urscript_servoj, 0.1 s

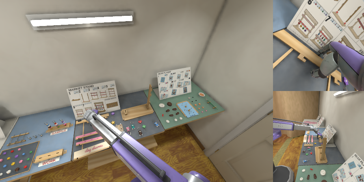R joints -50 77 235 -26 -45 44, 617 584 17, 1 1 -100, 94 33 1, 55, tips 15 12 122, 24 83 123, 6 83 123, -9 31 78, -18 32 70. Torso joints 689. Base. Camera 63 175 877, 74 2 -67, 2 -100 0
servoj([-0.8658, 1.3382, 0.235, -0.4536, -0.7940, 0.7606])
rq_move(103)
set_thumb([0.015, 0.012, 0.122])
set_index([0.024, 0.083, 0.123])
set_middle([0.006, 0.083, 0.123])
set_ring([-0.009, 0.031, 0.078])
set_little([-0.018, 0.032, 0.070])
set_torso([0.689])
set_base([0.000, 0.000, 0.0000])

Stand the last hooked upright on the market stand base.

servoj([-0.8655, 1.3332, 0.236, -0.4567, -0.7881, 0.7638])
rq_move(102)
set_middle([0.006, 0.084, 0.123])
set_little([-0.018, 0.033, 0.070])
